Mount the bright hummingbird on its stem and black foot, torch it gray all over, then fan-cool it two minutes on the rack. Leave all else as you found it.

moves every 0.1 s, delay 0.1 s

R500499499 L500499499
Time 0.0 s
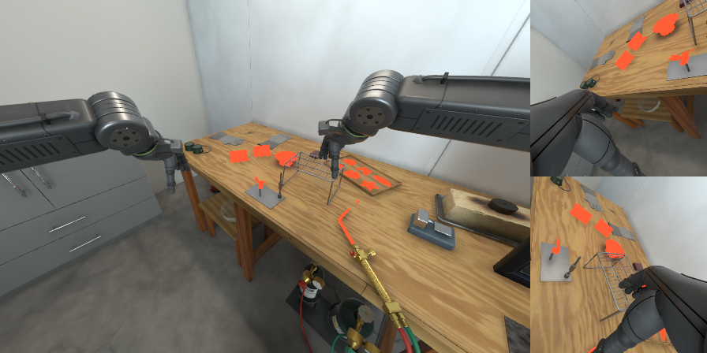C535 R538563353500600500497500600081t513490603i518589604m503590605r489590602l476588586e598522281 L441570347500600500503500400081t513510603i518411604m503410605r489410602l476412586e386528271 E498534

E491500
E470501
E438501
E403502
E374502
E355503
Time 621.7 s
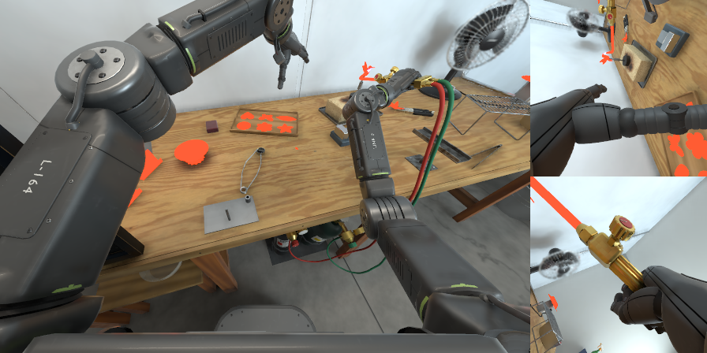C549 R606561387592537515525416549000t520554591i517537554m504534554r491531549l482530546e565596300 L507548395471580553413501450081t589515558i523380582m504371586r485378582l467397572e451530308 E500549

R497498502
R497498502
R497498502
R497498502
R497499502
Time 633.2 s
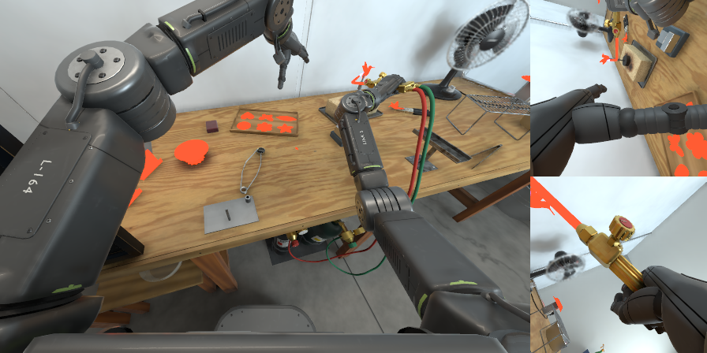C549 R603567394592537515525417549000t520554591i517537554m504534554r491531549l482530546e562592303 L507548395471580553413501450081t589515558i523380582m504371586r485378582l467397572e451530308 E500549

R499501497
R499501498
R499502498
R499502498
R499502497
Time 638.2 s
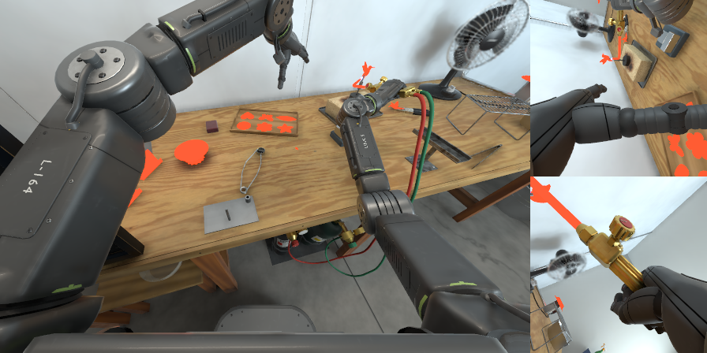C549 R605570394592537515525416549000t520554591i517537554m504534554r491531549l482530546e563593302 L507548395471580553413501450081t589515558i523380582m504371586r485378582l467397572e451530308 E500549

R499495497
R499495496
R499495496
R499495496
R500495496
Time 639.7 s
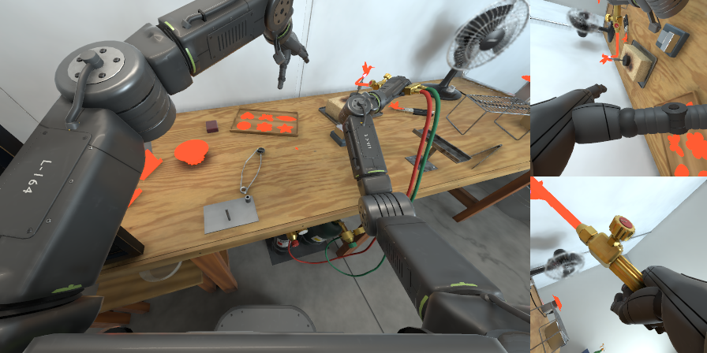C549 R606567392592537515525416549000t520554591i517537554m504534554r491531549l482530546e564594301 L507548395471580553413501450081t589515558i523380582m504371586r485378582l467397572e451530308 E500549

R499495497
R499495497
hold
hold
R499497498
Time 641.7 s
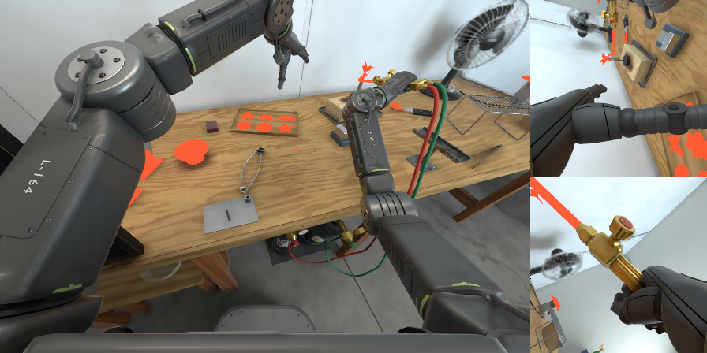C549 R607564391592537515525416549000t520554591i517537554m504534554r491531549l482530546e565594301 L507548395471580553413501450081t589515558i523380582m504371586r485378582l467397572e451530308 E500549

R499494498
R499494498
R499494498
R498494498
hold
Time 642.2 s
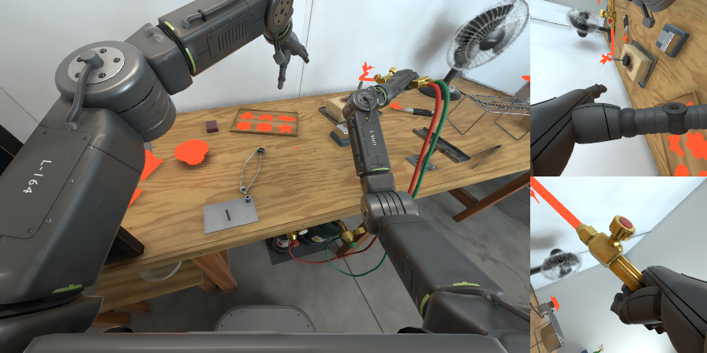C549 R607562390592537515525416549000t520554591i517537554m504534554r491531549l482530546e565593301 L507548395471580553413501450081t589515558i523380582m504371586r485378582l467397572e451530308 E500549

R498495498
R499495498
R499495497
R499495497
R499495497
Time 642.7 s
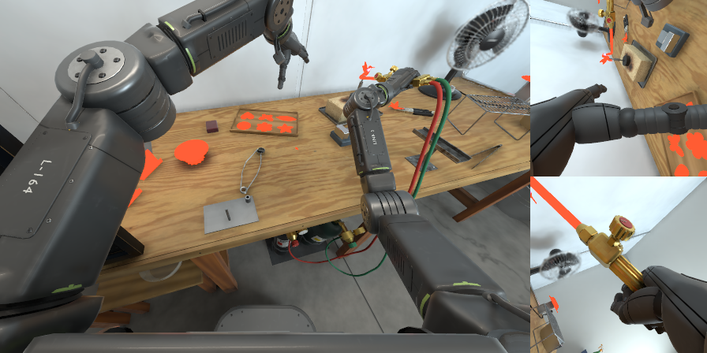C549 R607561390592537515525416549000t520554591i517537554m504534554r491531549l482530546e565593301 L507548395471580553413501450081t589515558i523380582m504371586r485378582l467397572e451530308 E500549

R499496497
R499496496
R499496496
R499496496
R500496496
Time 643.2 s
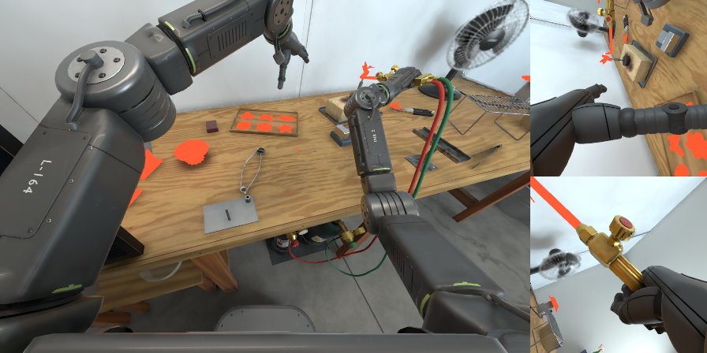C549 R607560389592537515525416549000t520554591i517537554m504534554r491531549l482530546e566593301 L507548395471580553413501450081t589515558i523380582m504371586r485378582l467397572e451530308 E500549

R500497495
hold
R499497495
R499497495
R499497495
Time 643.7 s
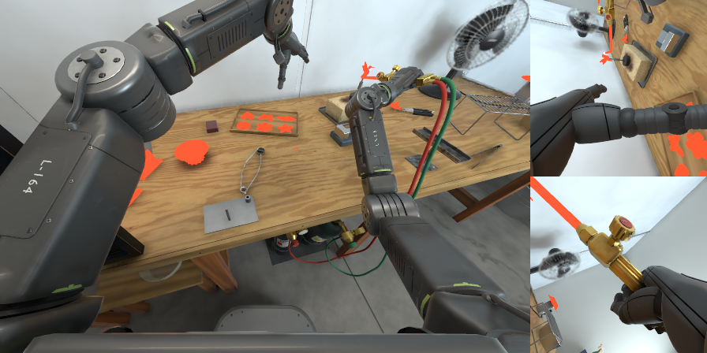C549 R608560388592537515525416549000t520554591i517537554m504534554r491531549l482530546e566594301 L507548395471580553413501450081t589515558i523380582m504371586r485378582l467397572e451530308 E500549

R500497495
hold
R500497496
R500497496
R499497495
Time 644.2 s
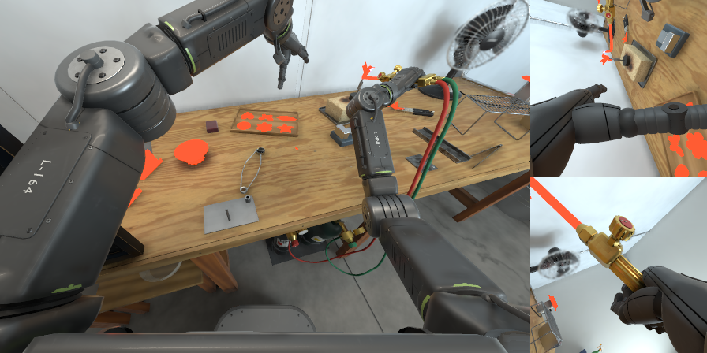C549 R608560387592537515525416549000t520554591i517537554m504534554r491531549l482530546e567595300 L507548395471580553413501450081t589515558i523380582m504371586r485378582l467397572e451530308 E500549

R499497496
hold
hold
hold
hold
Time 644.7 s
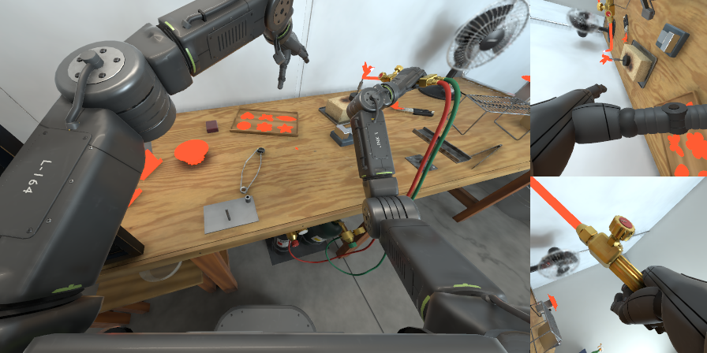C549 R608560387592537515525416549000t520554591i517537554m504534554r491531549l482530546e567595300 L507548395471580553413501450081t589515558i523380582m504371586r485378582l467397572e451530308 E500549

R499498498
hold
hold
hold
R498498499
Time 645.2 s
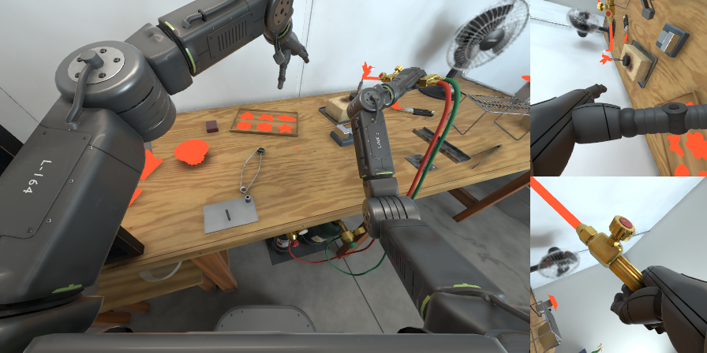C549 R609560387592537515525416549000t520554591i517537554m504534554r491531549l482530546e567595300 L507548395471580553413501450081t589515558i523380582m504371586r485378582l467397572e451530308 E500549

R498498500
R497498501
R497498501
R497498501500499500500
R497498501
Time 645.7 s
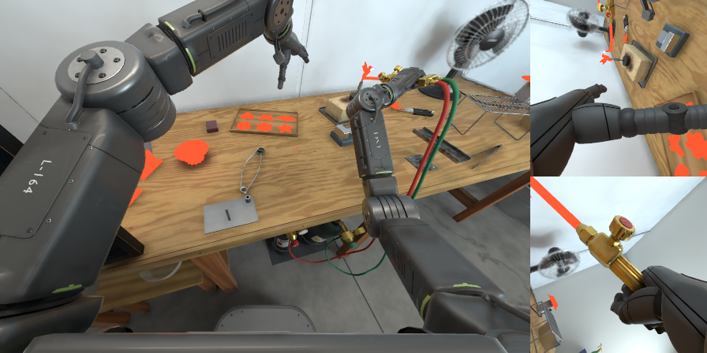C549 R608560387592537515525417549000t520554591i517537554m504534554r491531549l482530546e566595300 L507548395471580553413501450081t589515558i523380582m504371586r485378582l467397572e451530308 E500549

R498498502
R498498502
hold
R497498501
R497498501
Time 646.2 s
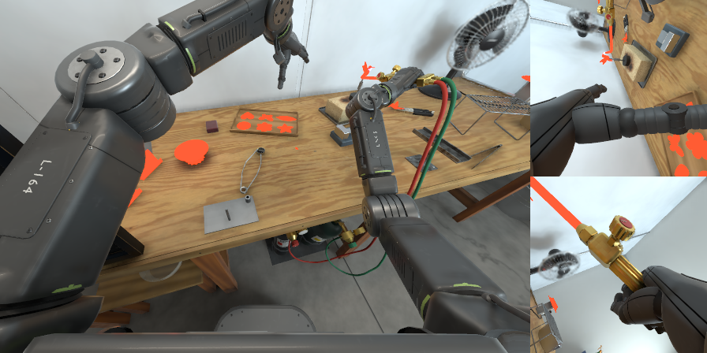C549 R608560388592536516525416549000t520554591i517537554m504534554r491531549l482530546e566594300 L507548395471580553413501450081t589515558i523380582m504371586r485378582l467397572e451530308 E500549

R497498502
hold
R498498501
R498498501
R497498502
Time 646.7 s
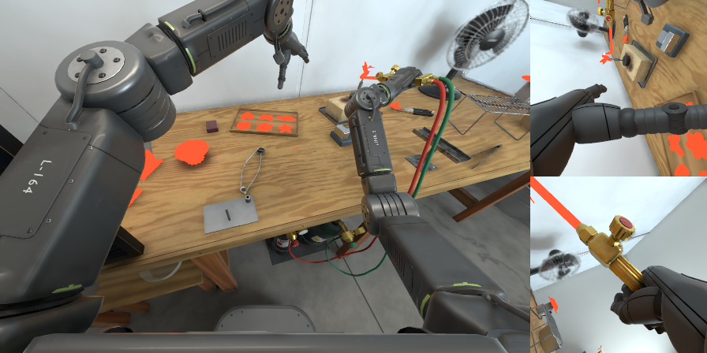C549 R608560390592536516525416549000t520554591i517537554m504534554r491531549l482530546e566594301 L507548395471580553413501450081t589515558i523380582m504371586r485378582l467397572e451530308 E500549

R497498502
R497498502
hold
R498499501
R498499501
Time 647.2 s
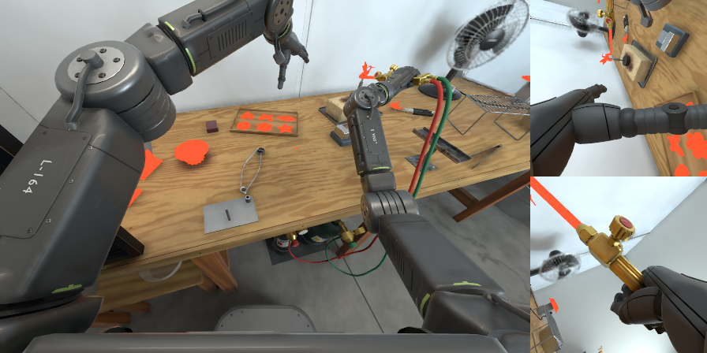C549 R607561391592536516525416549000t520554591i517537554m504534554r491531549l482530546e565593302 L507548395471580553413501450081t589515558i523380582m504371586r485378582l467397572e451530308 E500549

R498500501
hold
R498500500
R498500500
R498500500
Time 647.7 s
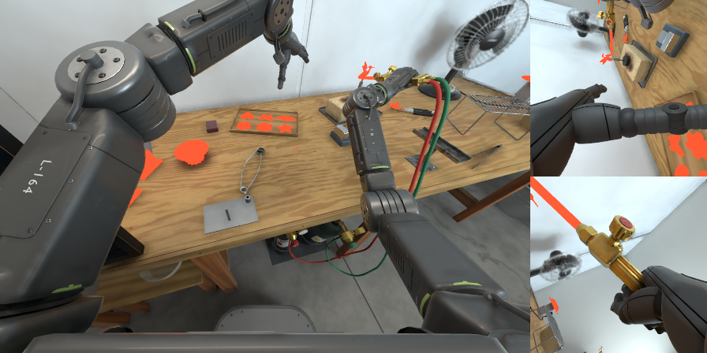C549 R607561392592536516524416549000t520554591i517537554m504534554r491531549l482530546e565592302 L507548395471580553413501450081t589515558i523380582m504371586r485378582l467397572e451530308 E500549

R498500500
R498500500
R498500499
R498500499
R498501499
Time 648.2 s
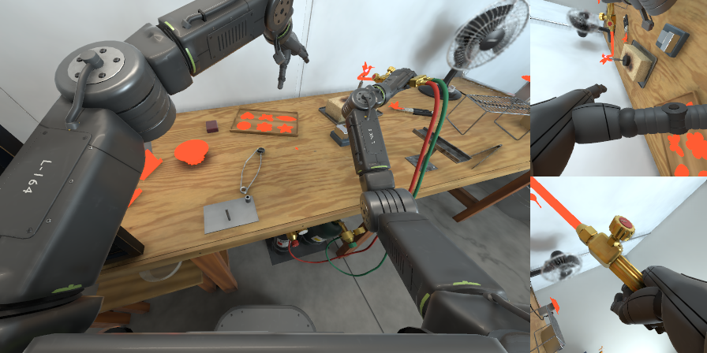C549 R607562392592536516525416549000t520554591i517537554m504534554r491531549l482530546e565592302 L507548395471580553413501450081t589515558i523380582m504371586r485378582l467397572e451530308 E500549

R498501500
R498501500
R498500500
R498500500
hold
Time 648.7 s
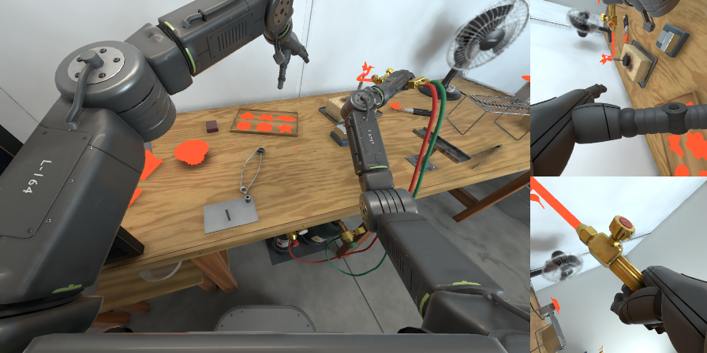C549 R606563393592536516525416549000t520554591i517537554m504534554r491531549l482530546e565592302 L507548395471580553413501450081t589515558i523380582m504371586r485378582l467397572e451530308 E500549

R498499499
hold
hold
hold
R498496499
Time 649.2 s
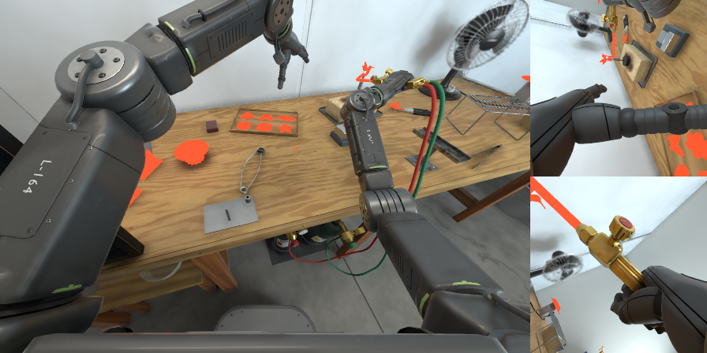C549 R606564393592536516525416549000t520554591i517537554m504534554r491531549l482530546e564592302 L507548395471580553413501450081t589515558i523380582m504371586r485378582l467397572e451530308 E500549

R498496500
R498495501
hold
R498495501
R497496501
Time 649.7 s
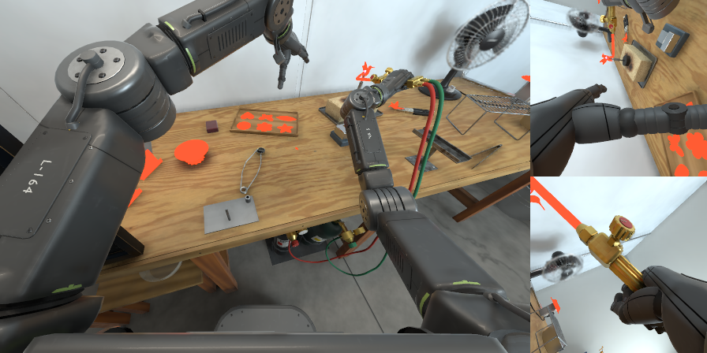C549 R606563394592536516525416549000t520554591i517537554m504534554r491531549l482530546e564591303 L507548395471580553413501450081t589515558i523380582m504371586r485378582l467397572e451530308 E500549

R497495501
hold
R498495500
R498496501
R498495501
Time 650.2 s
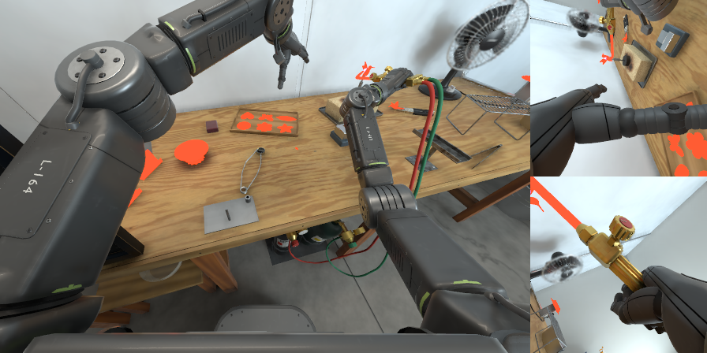C549 R606562395592536516525416549000t520554591i517537554m504534554r491531549l482530546e564590303 L507548395471580553413501450081t589515558i523380582m504371586r485378582l467397572e451530308 E500549

R497496501
R497495501
hold
R498495500
R498496500
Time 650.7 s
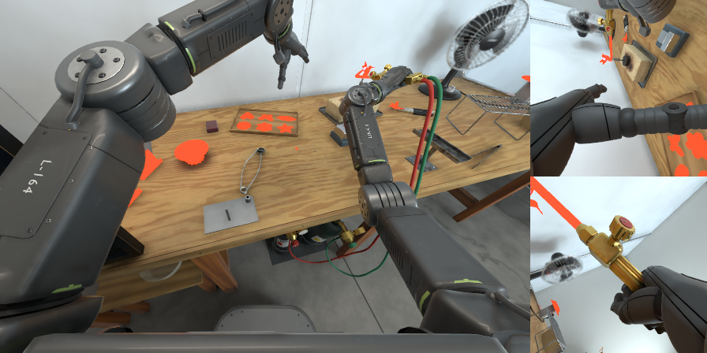C549 R605562396592536516525416549000t520554591i517537554m504534554r491531549l482530546e563588304 L507548395471580553413501450081t589515558i523380582m504371586r485378582l467397572e451530308 E500549

R498496501
R498496501
R498495501
R498495500
R498495500
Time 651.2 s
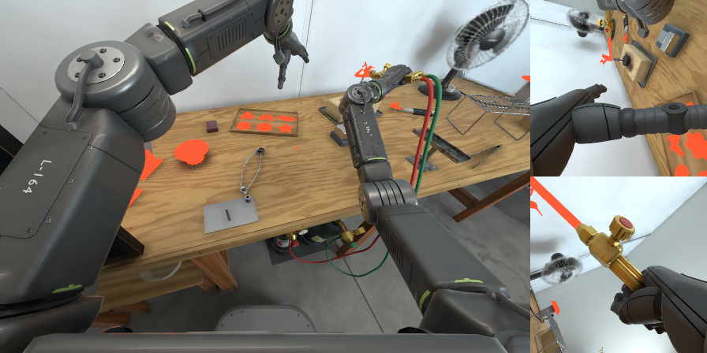C549 R605561397592536516524416549000t520554591i517537554m504534554r491531549l482530546e563587305 L507548395471580553413501450081t589515558i523380582m504371586r485378582l467397572e451530307 E500549

R497496500
R497496501
R497496501
R498495501
R498495501
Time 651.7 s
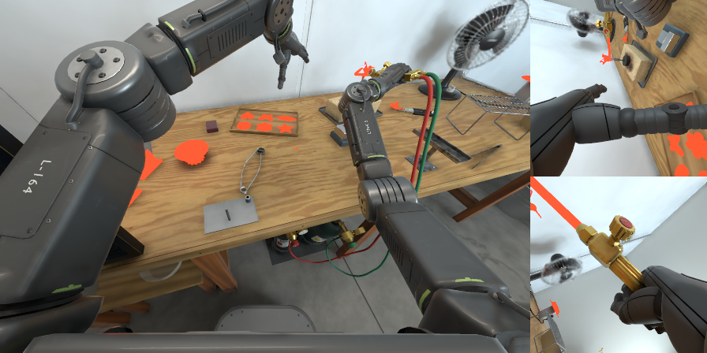C549 R605560397592536516524416549000t520554591i517537554m504534554r491531549l482530546e562586305 L507548395471580553413501450081t589515558i523380582m504371586r485378582l467397572e451530307 E500549

R498495501
hold
R497496500
R497496500
R497496500
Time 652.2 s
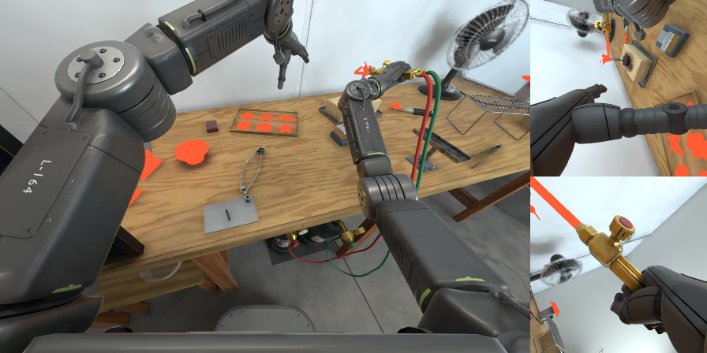C549 R605560398592536516524416549000t520554591i517537554m504534554r491531549l482530546e562584306 L507548395471580553413501450081t589515558i523380582m504371586r485378582l467397572e451530307 E500549

R498497500
R498497500
hold
R498498499
hold
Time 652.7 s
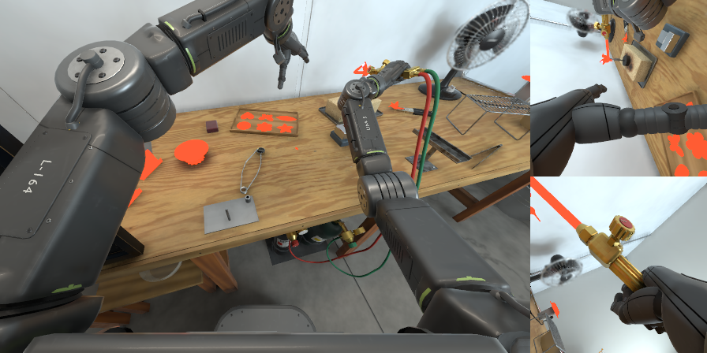C549 R604559399592536516524416549000t520554591i517537554m504534554r491531549l482530546e561583307 L507548395471580553413501450081t589515558i523380582m504371586r485378582l467397572e451530307 E500549

R499499497
R499500497
R499500497
R499501497
hold
